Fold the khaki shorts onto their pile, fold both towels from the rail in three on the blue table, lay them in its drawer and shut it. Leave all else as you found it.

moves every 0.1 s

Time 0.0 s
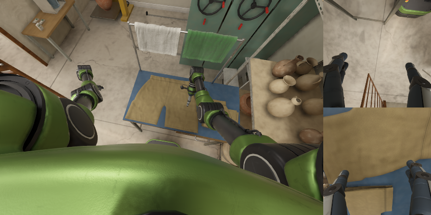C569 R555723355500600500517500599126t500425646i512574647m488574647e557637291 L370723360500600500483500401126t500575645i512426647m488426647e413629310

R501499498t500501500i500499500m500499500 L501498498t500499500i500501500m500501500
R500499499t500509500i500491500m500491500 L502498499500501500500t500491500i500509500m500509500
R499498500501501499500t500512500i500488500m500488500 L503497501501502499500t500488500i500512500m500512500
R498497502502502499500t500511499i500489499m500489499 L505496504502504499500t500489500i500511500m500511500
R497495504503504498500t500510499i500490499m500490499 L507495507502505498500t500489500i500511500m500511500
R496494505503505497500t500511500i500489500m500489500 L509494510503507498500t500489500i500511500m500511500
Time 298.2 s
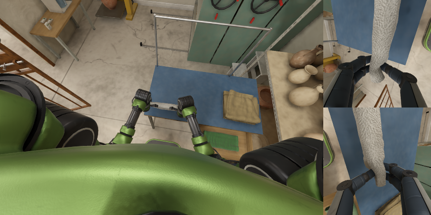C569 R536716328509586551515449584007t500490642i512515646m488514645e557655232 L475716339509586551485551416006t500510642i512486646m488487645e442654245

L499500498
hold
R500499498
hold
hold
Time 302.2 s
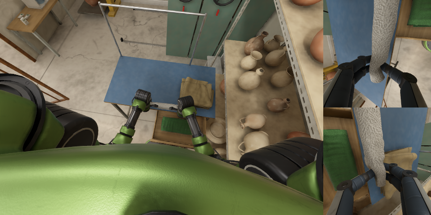C569 R536716328509586551515449584007t500490642i512515646m488514645e556655232 L475716339509586551485551416006t500510642i512486646m488487645e442654245

hold
R501500498 L501500497
R505500495 L505500495
R510500491 L510500491
R515501489 L515501488501500500500
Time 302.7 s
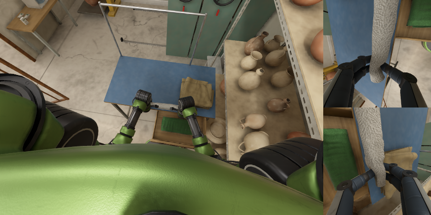C569 R537716327509586551515449584007t500490642i512515646m488514645e557655230 L477716338509586551485551416006t500510642i512486646m488487645e442654244

R520503486501500500500 L520502485
R525505484 L524504484
R527506483501499499500 L527505483501500499500
R529507485 L528507483
R530509485501499499500 L529509484
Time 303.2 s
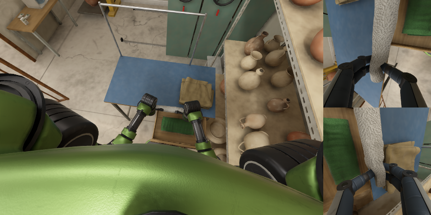C569 R546718322509585551515448584007t500490642i512515646m488514645e557654223 L485718332509585552485552416006t500510642i512486646m488487645e440654244

R531510487 L530510486501500500500
R532512487 L532511488
R533513488 L533513489
R533516489501501500500 L533516490
R531518490 L531518490
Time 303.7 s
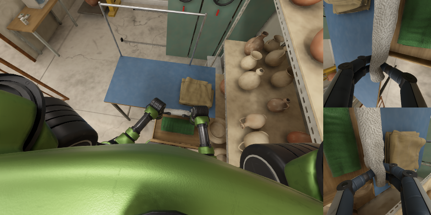C569 R558723317508585552514447584007t500490642i512515646m488514645e555653218 L498723328508585553485553417006t500510642i512486646m488487645e440654248

R528520492 L528520492501500499500
R524522493501500499500 L524522493
R520524495 L520525495
R516526496 L516526496
R512526497501500499500 L512526497
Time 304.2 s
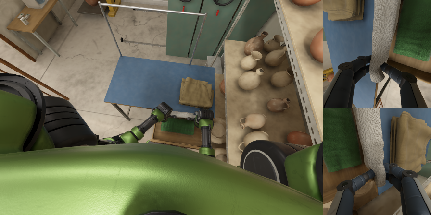C569 R568732315509585553514447583007t500490642i512515646m488514645e552653218 L507732325509584553486554417006t500510642i512486646m488487645e443655253

R509524497 L509524498m500517493
R506519498 L506520498
R504514499 L503515498
R502509499
L500504499
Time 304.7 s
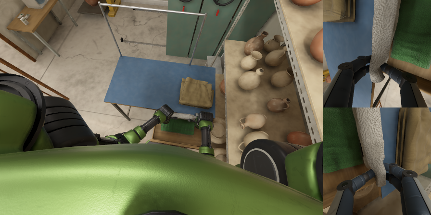C569 R570739315509584553514446583007t500490642i512515646m488514645e552653220 L510740325509584553486554417006t500510642i512486646m488487646e446655256

hold
hold
hold
R499501499501500500500 L499501499501500500500
R499504499 L498504499
R498508499502500500500 L497509499502500500500
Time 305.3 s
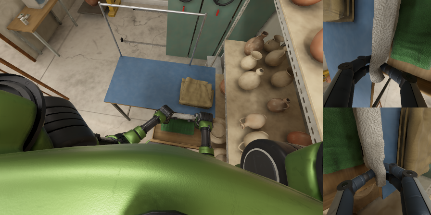C569 R570740314509584553514446583007t500490642i512515646m488514645e552653220 L510740325509584554486554417006t500510642i512486646m488487646e446655256

R497512499 L497513499
R496517499502500500500 L497517499502500499500
R497520498503500499500 L497519499503500499500
R497521497504500499500 L497521497503500499500
R498520495504500499500 L497520495504500499500
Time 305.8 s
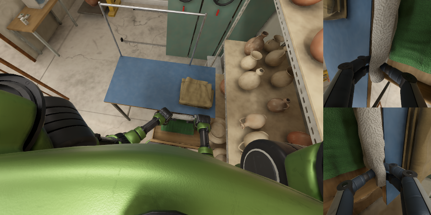C569 R569748314510582556514443581007t500490641i512515646m488514646e552653221 L509748325510582556487557419006t500510642i512486646m488487646e447655256

R498519492505500499500 L497519491504500499500
R498518488505500499500 L497518488505501499500
R497518485505500499500 L496518485505500499500
R497517483505500499500 L497518483505500499500
R497517482504500500500 L497517482504500499500
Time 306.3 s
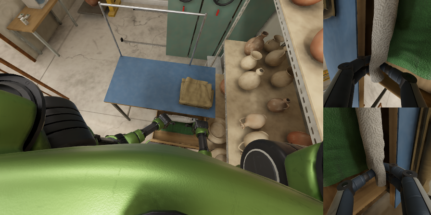C569 R568755310511578561513438577007t500490641i512515646m488514646e552653219 L508755320510578561487562423006t500510642i512486646m488487646e446655256

R497517481504500500500 L497517481504500500500
R497517479503500500500 L496516480503501500500
R496516478503500499500 L496516479503500500500i500518492
R496514477503500499500 L496514478502500499500
R496512478 L495513477502500499500
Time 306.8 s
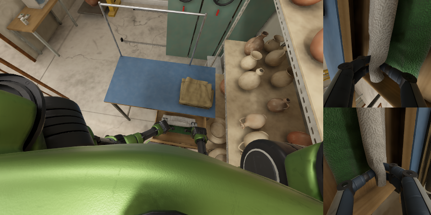C569 R567761302511576565512435575007t500490641i512515646m488514646e551652215 L507761313511576565487566426006t500509642i512486646m488487646e444655255

R497510478 L496510478
R497507481502500500500 L496508480
R498505485 L497505485501500500500
R498503488 L498503489
L499502493
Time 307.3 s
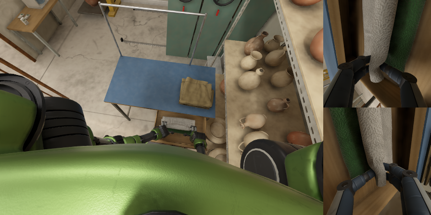C569 R566764296511574566512433573007t500490641i512515646m488514646e550651211 L506764306511575566488567427006t500509642i512486646m488487646e442655254

R499501496
hold
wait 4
Rt500514494i500485494m500485494 Lt500485493i500516493m500515493
R500499499499500500500t500504499i500493497m500494497 L499499499t500495498i500508497m500507497
R500499499498500500500t500491503i500504500m500504500 L499499499499500500500t500509503i500495500m500495500
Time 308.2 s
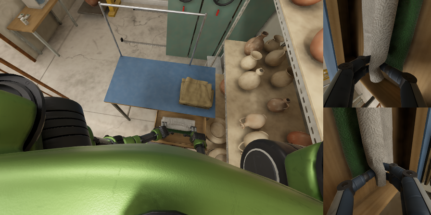C569 R566764295511575566513433573008t500490642i512515646m488515646e550651211 L505764306511575566488567426006t500510642i512486646m488486646e442655254

R500499499497500500500t500488504i500506501m500506501 L499499498498500500500t500511504m500494501
R500499498497500500500t500483503i500510501m500511501 L499499498496500500500t500517503i500488500m500488500
R499498497496500501500t500489502i500506501m500507501 L499498497495500500500t500511502i500493501m500494501
R499498495495500501500t500490500i500508500m500508500 L499498496495500501500t500511500i500491500m500491500
R499498494494500501500t500497500i500504500m500504500 L499498494494500501500t500503500i500496500m500496500
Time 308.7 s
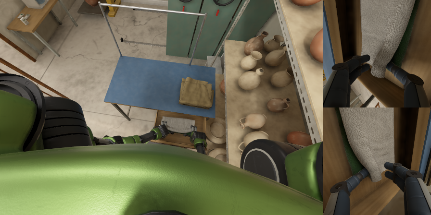C569 R566764294510578562513437577037t500471646i512525647m488525647e550651211 L505764305511578562487563423035t500528646i512475647m488475647e442655254

R499498492493500501500t500498500i500504500m500504500 L499499492494500501500t500502500i500496500m500496500
R498499491493500501500 L499499491493500501500m500498500
R498499490493500501500 L499499490493500501500
R498499490494500501500 L498498490494500501500
R498498489495500501500 L498498489495500501500
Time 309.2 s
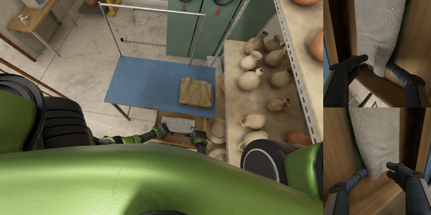C569 R565764291509583555514444582042t500470646i512529647m488529647e550651211 L505763301509583555486556418041t500530646i512471647m488472647e441655253

R498498488495500501500 L497499488495500501500
R498499488495500501500 L498499488495500501500
R498499489495500500500 L498498489495500501500
R498498490495500500500 L499497490495500500500
R498495491496500500500 L499496491495500500500
